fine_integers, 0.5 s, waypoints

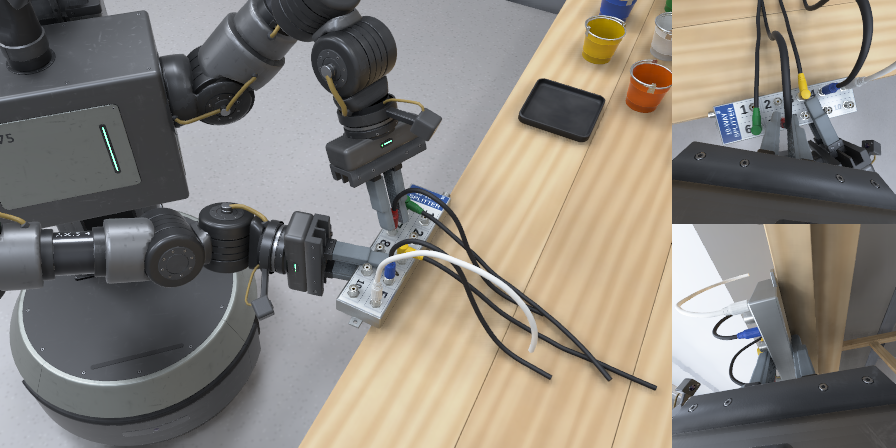R 493 395 811, 51 86 0, 0 0 -100, 22. L 447 422 853, 40 14 -91, 34 -94 0, 11. Camera 966 196 1497, -62 18 -76, 28 96 0
49309,39486,81086,-15256,4208,-4220,2180,44718,42227,85318,-29529,-5261,-6555,1149

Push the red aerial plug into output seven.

49336,39507,80886,-15256,4197,-4204,34,44663,42202,85518,-29459,-5186,-6772,10
